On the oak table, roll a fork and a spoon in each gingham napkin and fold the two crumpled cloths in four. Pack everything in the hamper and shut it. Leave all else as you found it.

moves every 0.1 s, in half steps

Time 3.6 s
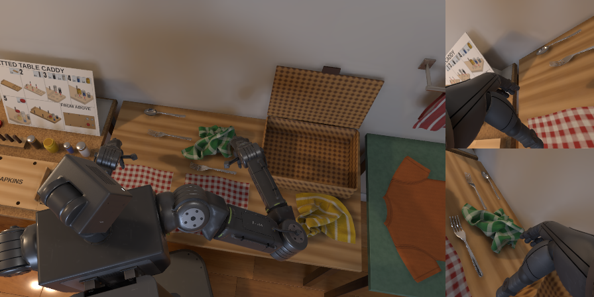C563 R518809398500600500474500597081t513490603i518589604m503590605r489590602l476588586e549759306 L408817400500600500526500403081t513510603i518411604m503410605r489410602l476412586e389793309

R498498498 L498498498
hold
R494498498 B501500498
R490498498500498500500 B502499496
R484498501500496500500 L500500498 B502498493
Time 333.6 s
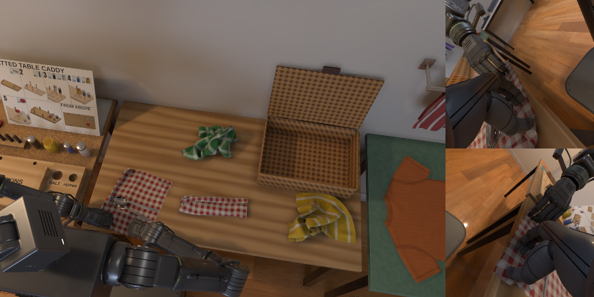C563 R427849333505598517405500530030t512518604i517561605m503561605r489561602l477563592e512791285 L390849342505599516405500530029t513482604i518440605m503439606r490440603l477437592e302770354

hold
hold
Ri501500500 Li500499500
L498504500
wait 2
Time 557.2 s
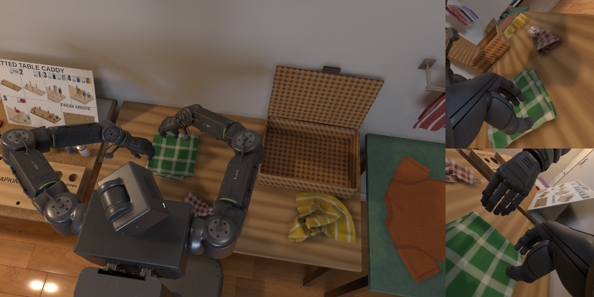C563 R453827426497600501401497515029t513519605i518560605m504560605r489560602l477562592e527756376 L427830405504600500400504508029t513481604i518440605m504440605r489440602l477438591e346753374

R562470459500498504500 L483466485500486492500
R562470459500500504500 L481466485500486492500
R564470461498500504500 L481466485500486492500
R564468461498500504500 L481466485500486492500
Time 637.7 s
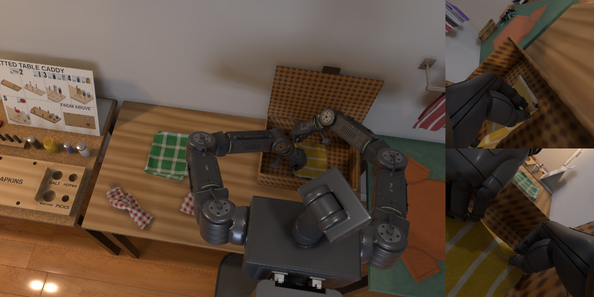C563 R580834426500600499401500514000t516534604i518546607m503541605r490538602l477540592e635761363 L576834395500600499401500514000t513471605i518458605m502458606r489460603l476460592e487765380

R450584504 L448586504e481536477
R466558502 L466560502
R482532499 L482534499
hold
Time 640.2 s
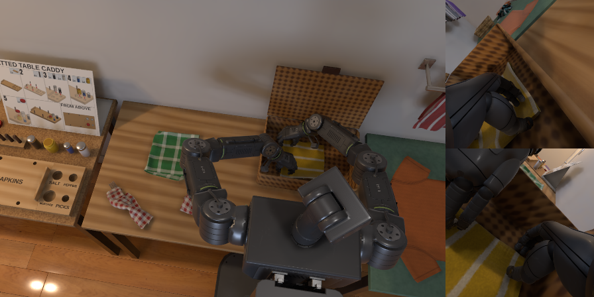C563 R573843427500600500401500515028t512519604i518560605m503560605r490560602l477562592e622768364 L568843396500600499401500514028t512481604i518440605m503440605r489440602l477438592e482770377

hold
hold
R502498498
hold
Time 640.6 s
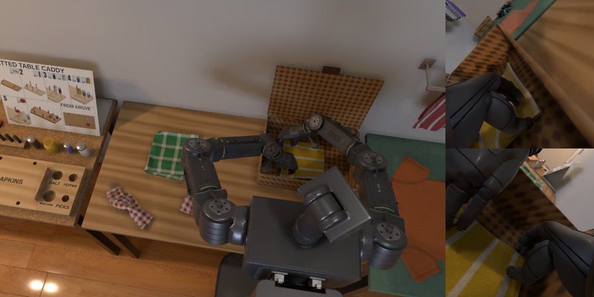C563 R574843427500600500401500515028t512519604i518560605m503560605r490560602l477562592e622767364 L569843396500600499401500514028t512481604i518440605m503440605r489440602l477438592e483770377

hold
R500484496t500497500i500502500m500502500r500502500l500503500 L500486498t500503500i500498500m500498500r500497500l500497500
R500470496 L498472498
R498450496m500502500 L498454498i500498500m500498500
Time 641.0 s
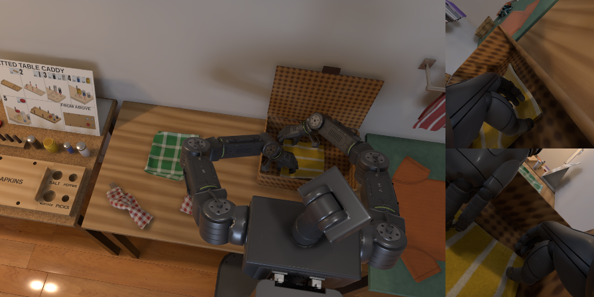C563 R574840427500600500401500515032t512517604i518561605m503562605r490562602l477564592e624767364 L569840396500600500401500514032t512483604i518438605m503438605r489438602l477436592e482769377

R498440496e528462509 L498440498
R502430494 L496434496
R504428492 L492432494
R511428487 L490432492
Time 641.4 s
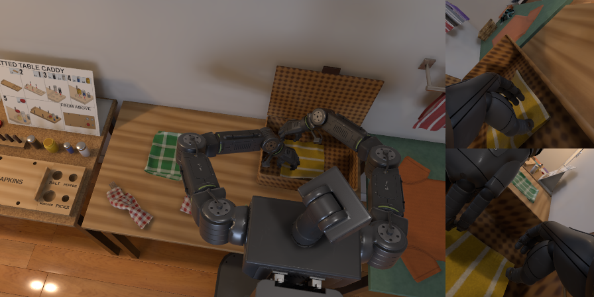C563 R574830426500600500401500515033t512516604i518562605m503562605r490562602l477565592e630760365 L568830396500600500401500514033t512484604i518438605m503438605r489437602l477436592e479764378

R517430483 L486432491
R523434479 L481434487
R527436475 L477436483e468464501
R529438473 L475438481e468464499
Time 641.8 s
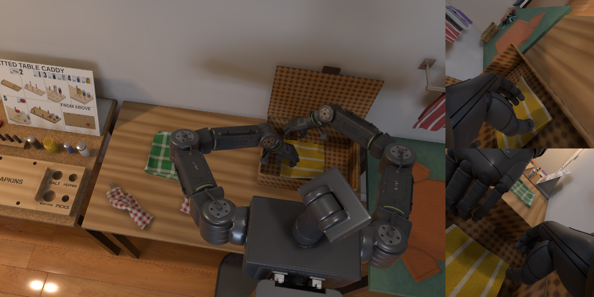C563 R577820423500600500401500515033t512516604i518562605m503562605r490562602l477565592e638754364 L565820394500600500401500514033t512484604i518438605m503438605r489437602l477436592e474759379

R531440473 L475438479e468464497
R531444473 L477442481
R529448477 L479446481
R523456479 L481456485
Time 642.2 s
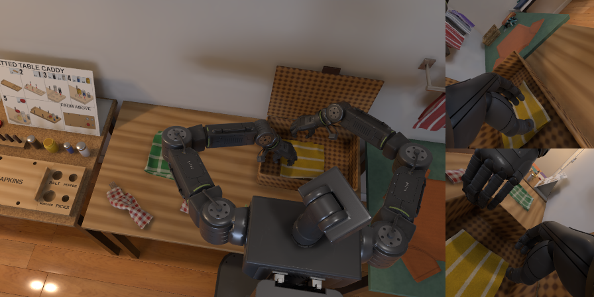C563 R582811419500600500401500515033t512516604i518562605m503562605r490562602l477565592e646748361 L561811391500600500401500514033t512484604i518438605m503438605r489437602l477436592e469754378

R517464483 L485464487
R511478487 L490476490
Re504490500
R502494496
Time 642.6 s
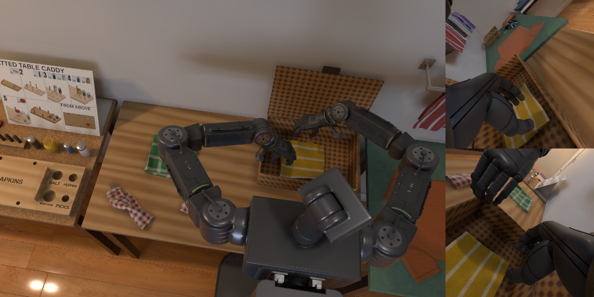C563 R584807418500600500401500515033t512516604i518562605m503562605r490562602l477565592e650746359 L560807390500600500401500514033t512484604i518438605m503438605r489437602l477436592e466752377

L500498498
hold
hold
B500502500
B500508500
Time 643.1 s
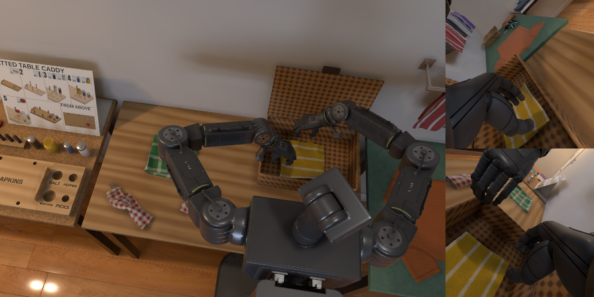C563 R584807418500600500401500515033t512516604i518562605m503562605r490562602l477565592e649745359 L560807390500600499401500514033t512484604i518438605m503438605r489437602l477436592e466752377

B500517500
B500526500
B500534500
B500542500
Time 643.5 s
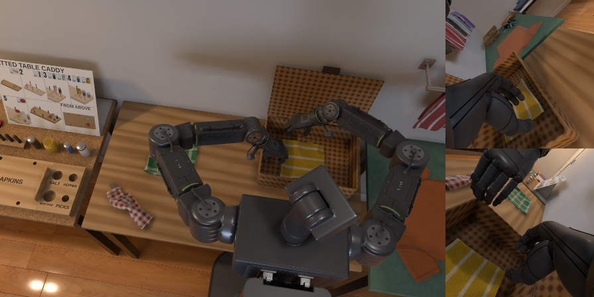C563 R574807419500600500401500515033t512516604i518562605m503562605r490562602l477565592e639745361 L550807391499600500401499514033t512484604i518438605m503438605r489437602l477436592e456752379

B500549500
B500555500
B500560500
B500565500
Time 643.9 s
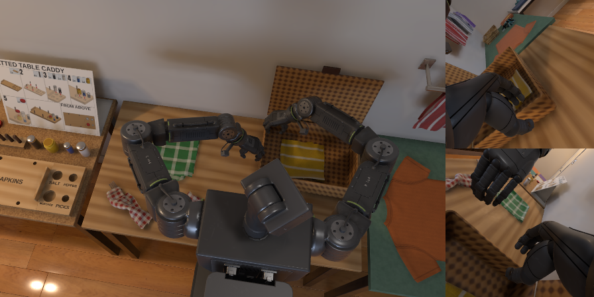C563 R552807422500600500401500515033t512516604i518562605m503562605r490562602l477565592e617745364 L528807395499600499401499514033t512484604i518438605m503438605r489437602l477436592e434752382

B500568500
B500569500
B500569500
B500568500
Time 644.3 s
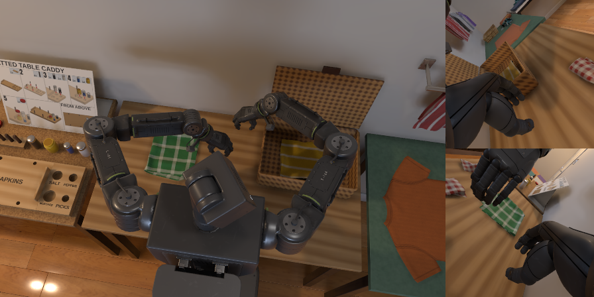C563 R523807427500600500401500515033t512516604i518562605m503562605r490562602l477565592e589745368 L499807399500600499401500514033t512484604i518438605m503438605r489437602l477436592e405752386

B500566500
B500563501
B500559501
B500554500
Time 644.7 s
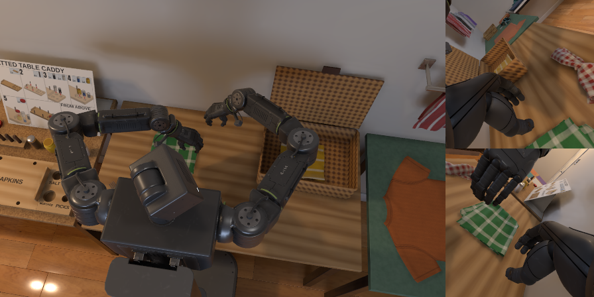C563 R496807431500600500401500514033t512516604i518562605m503562605r490562602l477565592e562745372 L472807403500600499401500514033t512484604i518438605m503438605r489437602l477436592e379752390

B500548500
B500540500
B500532500
B500524500
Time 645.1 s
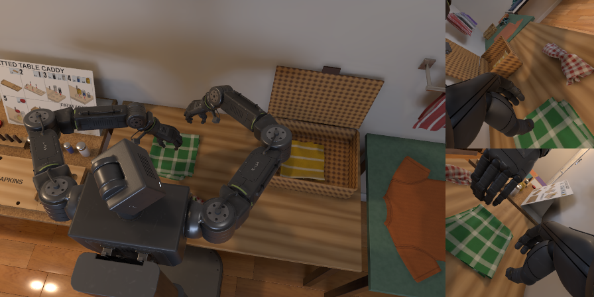C563 R478807433500600500401501514033t512516604i518562605m503562605r490562602l477565592e545745374 L454807405500600499401500514033t512484604i518438605m503438605r489437602l477436592e361752392

B500515500
B500506500
hold
hold
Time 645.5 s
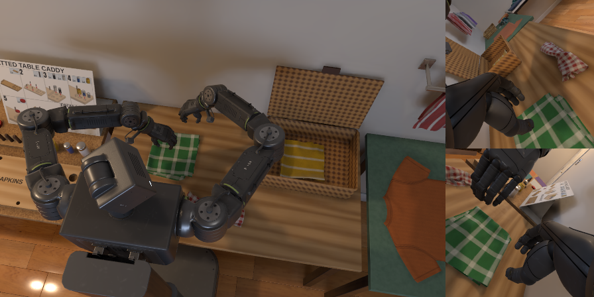C563 R475807434500600500401500514033t512516604i518562605m503562605r490562602l477565592e541745375 L450807406500600499401500514033t512484604i518438605m503438605r489437602l477436592e357752393

hold
hold
hold
R486508499t500496500i500505500m500504500r500504500l500504500 L492508498t500504500i500496500m500496500r500496500l500496500
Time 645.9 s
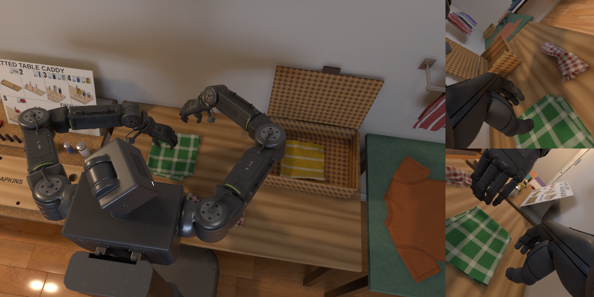C563 R475807433500600500401500514033t512516604i518562605m503562605r490562602l477565592e541745375 L451807406500600499401500514033t512484604i518438605m503438605r489437602l477436592e357752393

R476518499 L486520499
R460532500 L476534499
R446540500 L468542497
R438546501 L464548498
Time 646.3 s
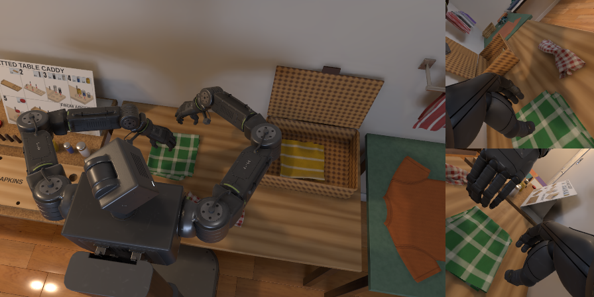C563 R470811434500600499401500514041t512513604i518566605m503566605r490566602l477568592e537747377 L448812406500600499401500514041t512487604i518434605m503434605r489434602l477432592e355753391

R434548501 L462550500
R436548501 L462552500
R436548503e439528521 L462552500
R436548503 L462552498
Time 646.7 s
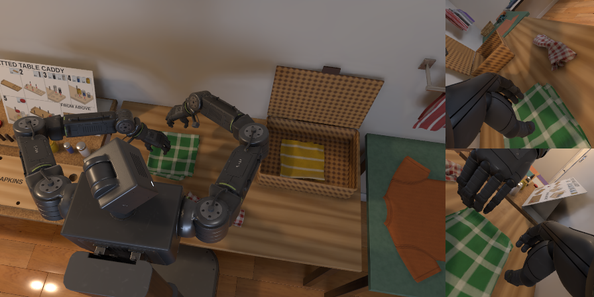C563 R460819435500600499401500514041t512513604i518567605m503566605r490566602l477568592e528752380 L442820406500600499401500514041t512487604i518434605m503434605r489433602l477432592e352757388

R436548503 L462552498
R436548501 L462552498
R436548501 L464552498
R436548501 L464550500502500500500
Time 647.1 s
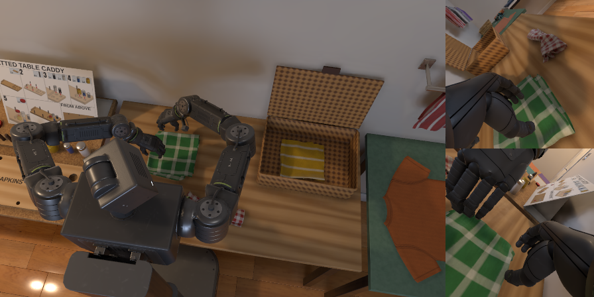C563 R449827435500600499401500514041t512513604i518567605m503566605r490566602l477568592e518757382 L436828406500600499401500514041t512487604i518434605m503434605r489433602l477432592e349760385

R438548501 L464552500
R440550501 L468552499
R444554500 L474556497e500516492
R456556500502500500500 L484554497
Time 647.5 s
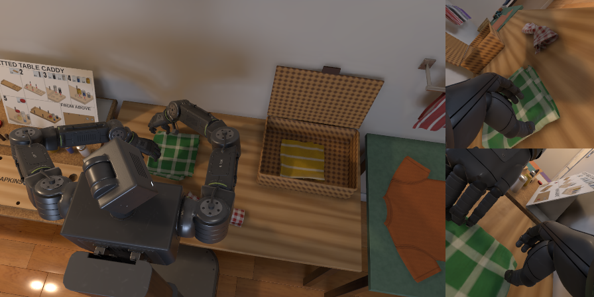C563 R439836436500600499401500514041t512513604i518567605m503566605r490566602l477568592e506763383 L430837406500600500401500514041t512487604i518434605m503434605r489433602l477432592e347762382

R468558499 L494552496500500500500
R480552501 L498544496
R488542499 L502536496
R494526498
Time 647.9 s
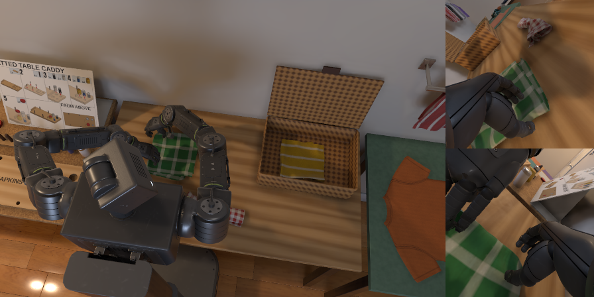C563 R435844437500600500401500514041t512513604i518567605m503566605r490566602l477568592e496769381 L429845406500600500401500514041t512487604i518434605m503434605r489433602l477432592e349766381

L502510498
hold
R502500496
hold
hold
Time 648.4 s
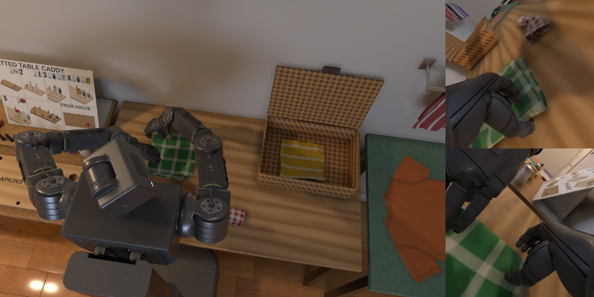C563 R434846437500600500401500514041t512513604i518567605m503566605r490566602l477568592e494770380 L429846406500600500401500514041t512487604i518434605m503434605r489433602l477432592e349766381

hold
hold
R504496496
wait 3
R502498498
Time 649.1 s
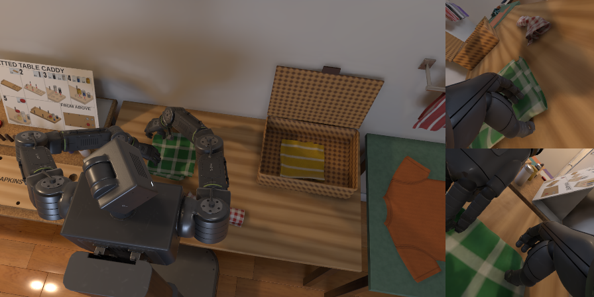C563 R435846437500600500401500514041t512513604i518567605m503566605r490566602l477568592e495770380 L429846406500600500401500514041t512487604i518434605m503434605r489433602l477432592e349766381

hold
hold
R502502496 L504502498
R502504496 L504506498
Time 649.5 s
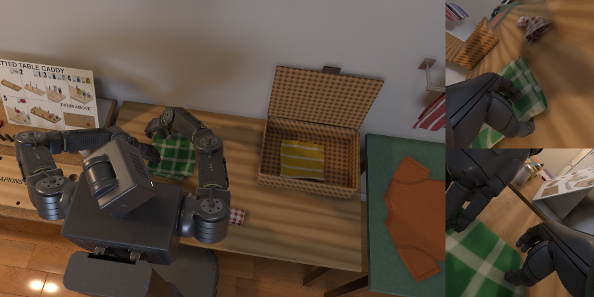C563 R435846437500600500401500514041t512513604i518567605m503566605r490566602l477568592e494770380 L429846406500600500401500514041t512487604i518434605m503434605r489433602l477432592e349766381

R502508496 L502510498
R502512496 L502512498
R502512496 L500512498
R502512496 L502512498
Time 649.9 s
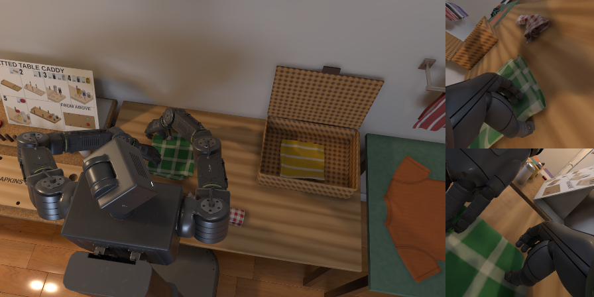C563 R435848437500600500401500514041t512513604i518567605m503566605r490566602l477568592e492771379 L429848406500600500401500514041t512487604i518434605m503434605r489433602l477432592e350768381

R502508496 L502510498
R502508496t501500500 L502508498
hold
Li500499500
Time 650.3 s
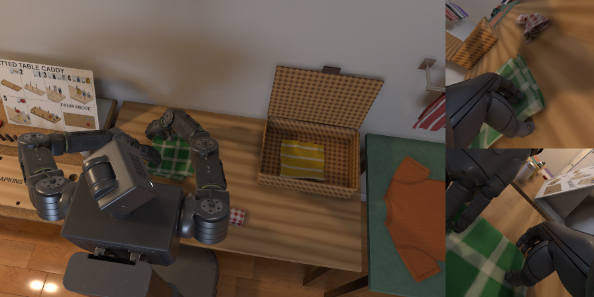C563 R434849437500600500401500514041t512512604i518567605m503566605r490566602l477568592e490772379 L429849406501600500401501514040t512487604i518435605m503434605r489433602l477432592e351768381

hold
Rt501500501 Lm500499500
hold
Rt502500501 L500506498i500498500
Rt501505500i500495500m500495500r500495500l500497500 Lt500495500i500504500m500504500r500505500l500504500
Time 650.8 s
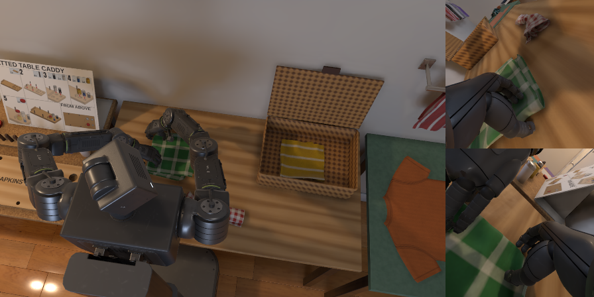C563 R434849437501600500401501514041t512512605i518567605m503566605r490566602l477568592e490772379 L429849406501600500401501514041t512488604i518434605m503434605r489433602l477432592e351768381

hold
Rm500495500 Lt500495500r500505500
Ri500496500m500495500r500495500l500497500 Lt500496500i500504500m500504500r500505500l500504500
Rt500505500i500496500m500495500r500495500 Lt500497500i500504500m500504500r500506500l500504500
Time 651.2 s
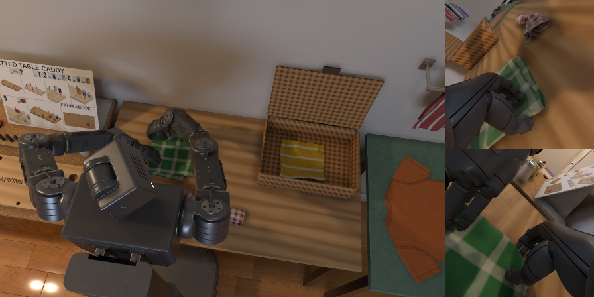C563 R435849437501600500401501515034t512514604i518561605m503560605r490560602l477565592e490772379 L430849406501600500401501514032t512482604i518436605m503438605r489440602l477437592e351768381

Ri500496500m500495500l500497500 Lt500497500m500504500r500505500l500504500
Ri500496500m500495500r500496500l500497500 Lt500496500i500504500m500504500r500506500l500504500
Rt501506500i500496500m500495500r500496500l500497500 Lm500504500r500506500l500505500
Ri500496500m500495500r500496500l500497500 Lt500496500i500504500m500505500r500506500l500505500
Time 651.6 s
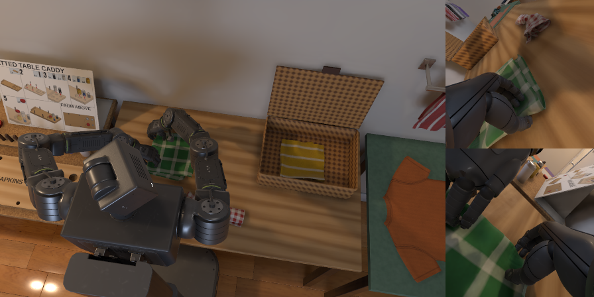C563 R435849437501600500401501515029t512514605i518556605m503555606r490555602l477561592e490772379 L430849406501600500401501514026t512478604i518438605m503442605r489447602l477442592e351768381

Rt501503500i500496500m500494500r500496500l500496500 Lt500496500r500506500l500505500
Rt500502500i500496501m500494500r500496500l500495500 Lt500496500i500504500m500505500r500506500l500506500
Ri500496501m500494500r500496500l500495500 Lt500496500i500504500m500505500r500506500l500506500
Ri500495500m500494500r500495500l500494500 Lt500496500m500505500r500506500l500506500
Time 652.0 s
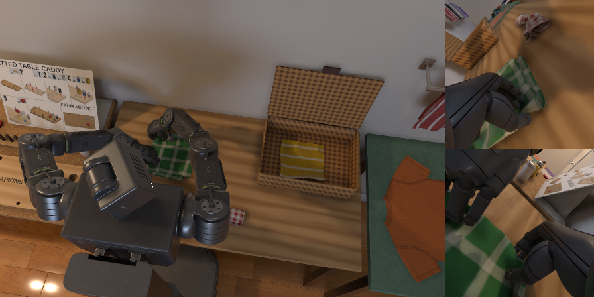C563 R435849437501600500401501515023t512514605i518551606m503548606r490550602l477556592e490772379 L430849406501600500401501514019t512475604i517441605m503446605r489454603l476449592e351768381

Ri500493500m500494500r500495500l500494500 Lt501496500i500504500m500506500r500506500l501506500
Ri500493500m500494500r500495500l500494500 Lt500496500i500504500m500506500r500506499l501506500
Ri500493499m500493499r500495500l500494499 Lt500495500m500501500r500505499l500506500
Ri500492498m500494499r500495500l500493499 Lt500494500i500504501l500506499
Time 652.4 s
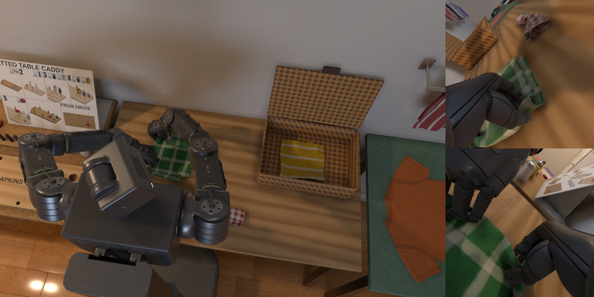C563 R435849437501600500401501515016t512513605i518544606m503541606r490544602l477548592e490772379 L430849406501600500401501514014t512473605i517444605m503448606r489461602l477456592e351768381

Rt501510499i499494498m501497499r500493500l500491500 Lt501493499i500504500
Rt502521496i499491497m501496498r500495500 Lt501493500i500505500
Rt503531491i498487494m501493496 Lt501493499i500501499l500501500
Rt503533490i498486493m501492496 Lt501492499
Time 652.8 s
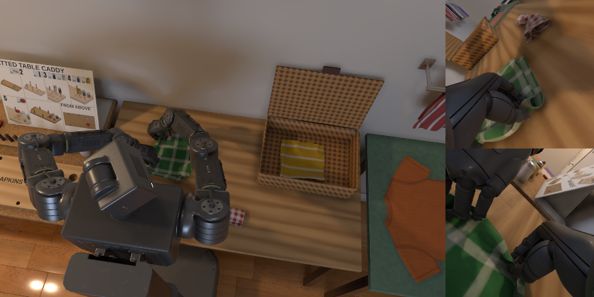C563 R435849437501600500401501514003t512524603i518539605m503539605r490538602l476540592e490772379 L430849406501600500401501514011t512469606i518444606m503447606r489461602l477460591e351768381

Ri498486493m501491496 Lt501490497i500506499m500503499r500493500l500495501
Rt503526491m502492496 Lt503481493i500512498m500506498l500492500
Rt503526490i497485492 Lt504473487i499517495m500509497
Lt505472486i499517494m501510496
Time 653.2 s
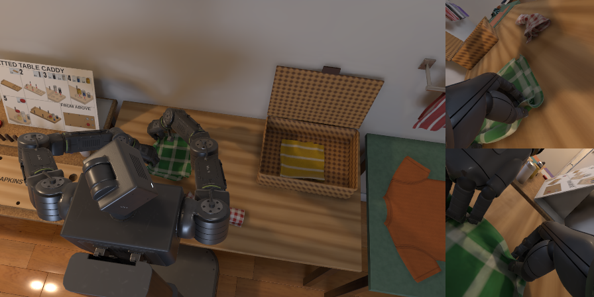C563 R434849437500600500401500514001t513525604i518540605m503539606r490538602l476540592e490772379 L430849406501600500401501514005t511464604i518447605m503447606r489456601l477453592e351768381

Li499516494l500499500
Rt503526490
Lt505475487
Li499514495
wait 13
R504498498 L500500494
R504488496 L502490494
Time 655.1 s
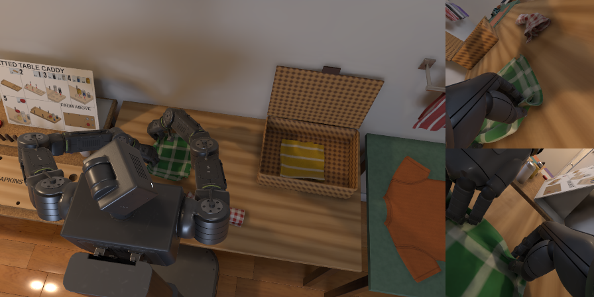C563 R434849437500600500401500514001t513526604i518540605m503539606r490538602l476540592e490772379 L430849406501600501401501514003t510463604i517449605m504447606r489454602l477452592e351768381

R506476496 L504478496
R508464496 L506468496r501503499
R508456496 L508460496
R510454494 L510456494
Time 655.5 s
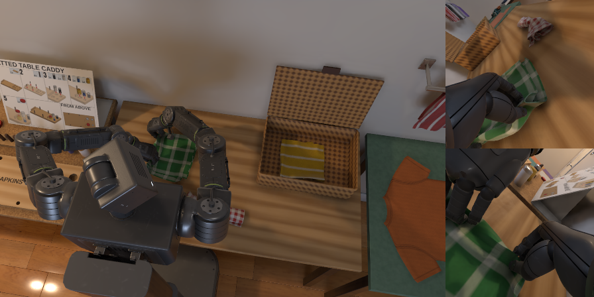C563 R435844437500600500401500515000t513527604i518540605m503540606r490538602l476540592e496770380 L430844406500600500401500514002t510463604i517449605m504448606r489453602l477452592e349766382

R512456493 L514456493
R514456495 L516458495
R516458495 L516460497
R518458495 L516460495
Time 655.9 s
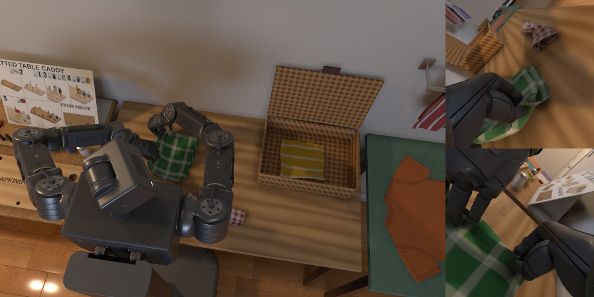C563 R437837436500600500401500514000t513527604i518540605m503540606r490538602l476540592e503766382 L432837406500600500401500514002t510463604i517449605m504448606r489453602l477452592e349763382

R518458495 L516458495e503480512
R516456495 L516458495
R516460495 L516460495
R514462495 L514464495
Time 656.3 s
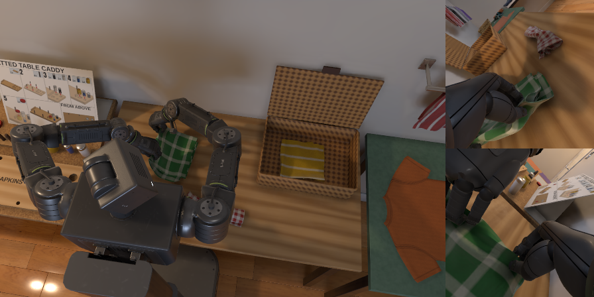C563 R440831436500600500401500514000t513527604i518540605m503540606r490538602l476540592e509762383 L435831405500600500401500514002t510463604i517449605m504448606r489453602l477452592e349760384

R514470495 L512470495
R510476496 L510476496
R508484496
L504492498
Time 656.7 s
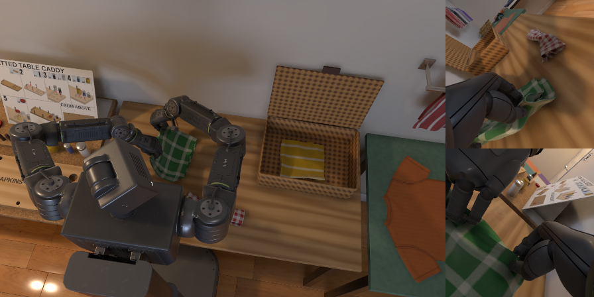C563 R441827436500600500401500514000t513527604i518540605m503540606r490538602l476540592e512760383 L436827405500600500401500514002t510463604i517449605m504448606r489453602l477452592e349759385

hold
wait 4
R500500498
hold
hold
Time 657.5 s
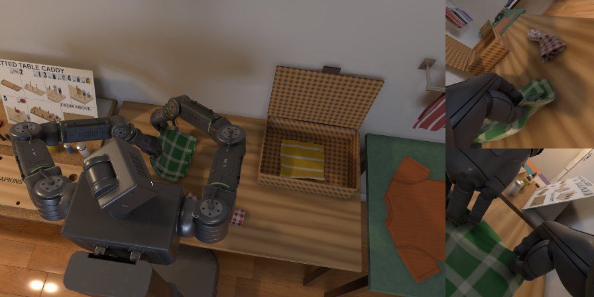C563 R441827436500600500401500514000t513527604i518540605m503540606r490538602l476540592e512760383 L436827405500600500401500514002t510463604i517449605m504448606r489453602l477452592e349759385

hold
R508486498 L510488496
R516474497 L518474495
R528458497e530472503 L528458497
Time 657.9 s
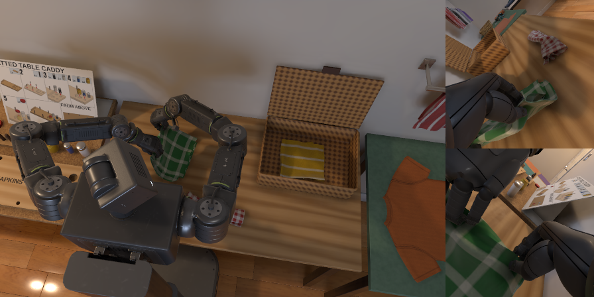C563 R442825436500600500401500514000t513527604i518540605m503540606r490538602l476540592e513759383 L437825405500600500401500514002t510463604i517449605m504448606r489453602l477452592e349758385

R536448496e538464502 L534448496
R540440496 L540442496
R542438496 L542438494
R544440496 L544440496
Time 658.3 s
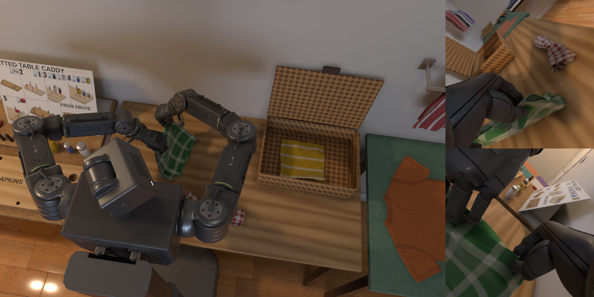C563 R448816436500600500401500514000t513527604i518540605m503540606r490538602l476540592e520753383 L443816405500600500401500514002t510463604i517449605m504448606r489453602l477452592e352756388

R546442496 L548444496
R552450498 L554450498
R558454499 L558456497
R564462499 L562462499e551486532
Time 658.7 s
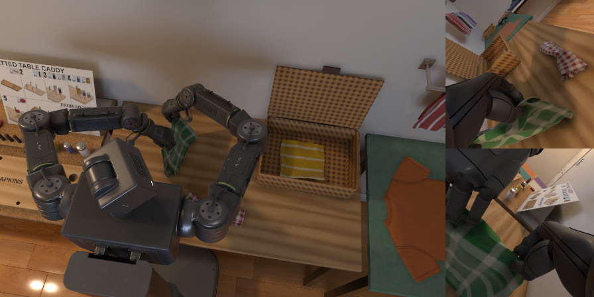C563 R456809435500600500401500514000t513527604i518540605m503540606r490538602l476540592e528749381 L452808405500600500401500514002t510463604i517449605m504448606r489453602l477452592e357753392

R566466499 L566466499e555486532
R566468499 L568468499
R566470499 L568470499
R566472499e537486480 L568472499
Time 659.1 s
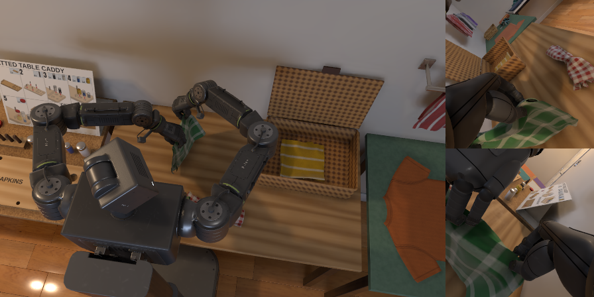C563 R467804436500600500401500514000t513527604i518540605m503540606r490538602l476540592e535747378 L462804405500600500401500514002t510463604i517449605m504448606r489453602l477452592e366751397

R568472501e535482482 L568472499
R568474499 L568474499
R568476499 L568476499
R570482499 L570480497
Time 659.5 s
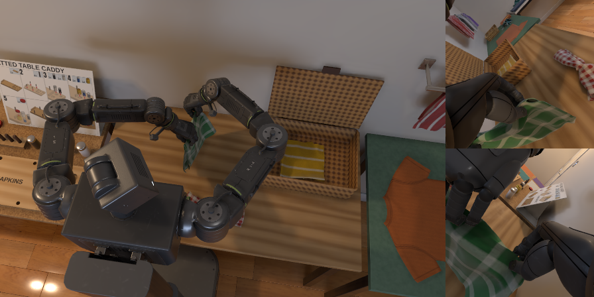C563 R478800436500600500401500514000t513527604i518540605m503540606r490538602l476540592e541744375 L473800405500600500401500514002t510463604i517449605m504448606r489453602l477452592e376750400

R570486499 L570486497
R572492499 L572490497
R572494497 L572494497e570498507
R572496497 L572496497e572496505
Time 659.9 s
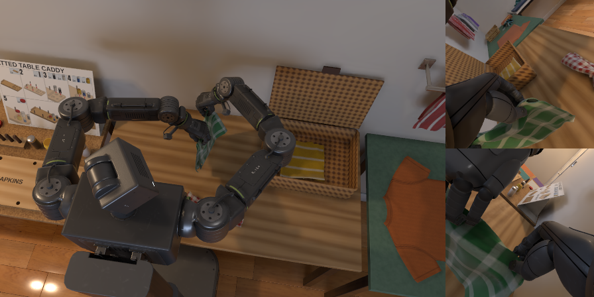C563 R490799436500600500401500514000t513527604i518540605m503540606r490538602l476540592e546744371 L485798405500600500401500514002t510463604i517449605m504448606r489453602l477452592e387750402

R572498497 L572498497e572500501
R570498497 L570500497e572500499
R570498497 L570500497
R570498497 L570498497
